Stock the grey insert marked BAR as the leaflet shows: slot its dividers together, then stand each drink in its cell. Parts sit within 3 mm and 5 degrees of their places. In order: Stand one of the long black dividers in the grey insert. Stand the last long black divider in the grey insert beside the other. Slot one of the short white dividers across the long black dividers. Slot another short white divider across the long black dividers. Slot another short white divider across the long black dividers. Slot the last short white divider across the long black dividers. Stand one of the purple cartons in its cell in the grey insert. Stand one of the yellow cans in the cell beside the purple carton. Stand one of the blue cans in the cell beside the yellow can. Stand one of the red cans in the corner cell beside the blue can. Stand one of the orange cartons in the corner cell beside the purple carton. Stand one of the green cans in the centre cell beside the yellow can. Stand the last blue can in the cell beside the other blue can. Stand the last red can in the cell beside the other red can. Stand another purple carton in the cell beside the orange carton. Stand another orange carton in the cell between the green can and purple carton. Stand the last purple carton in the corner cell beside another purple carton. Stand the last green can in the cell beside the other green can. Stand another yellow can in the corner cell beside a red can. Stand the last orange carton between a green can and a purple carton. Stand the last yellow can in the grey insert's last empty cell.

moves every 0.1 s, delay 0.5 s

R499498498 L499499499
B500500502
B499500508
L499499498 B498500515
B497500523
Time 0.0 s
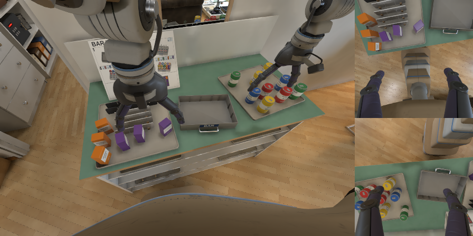C555 R583585341500600499401500486126t500426646i500574647e550495300 L485572295500600500599500514126t500575646i500426647e434489279 E491555

B497500530
R499499499 B496499538
B495499545
B494499552
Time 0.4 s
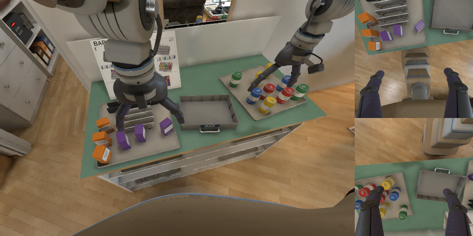C555 R583585341500600499401500486126t500426646i500574647e550495299 L485572295500600500599500514126t500575646i500426647e433489278 E491555

B494499558
B493499563
B492500567
B492499573
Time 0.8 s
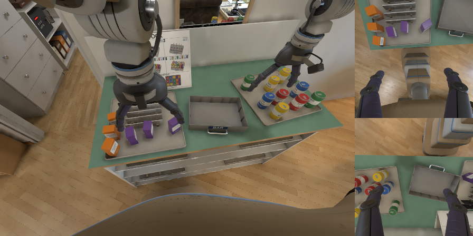C555 R583585341500600499401500486126t500426646i500574647e550495300 L485572295500600500599500514126t500575646i500426647e433489278 E491555

B492499576
B491499578
B491499582
B491499582
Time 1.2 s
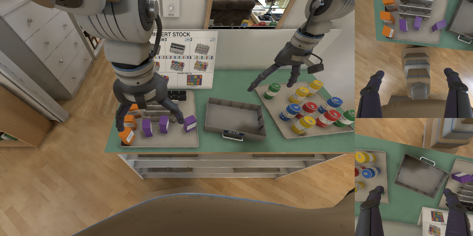C555 R583585341500600499401500486126t500426646i500574647e550495299 L485572295500600500599500514126t500575646i500426647e433489278 E491555

B491499583
B491498583
B490498584
B490499582
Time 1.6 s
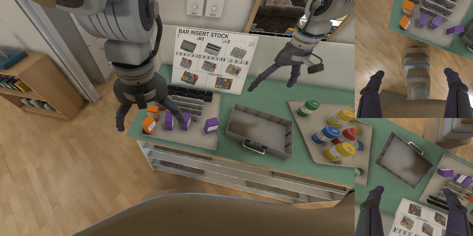C555 R583585341500600499401500486126t500426646i500574647e550495300 L485572295500600500599500514126t500575646i500426647e434489279 E491555

B491499579
B492499576
B492499574
B493499568
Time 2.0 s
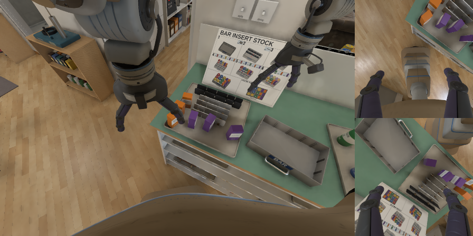C555 R583585341500600499401500486126t500426646i500574647e551495299 L485572295500600500599500514126t500575646i500426647e434489278 E491555

B493499562
B493499557
B494499552
B495500547
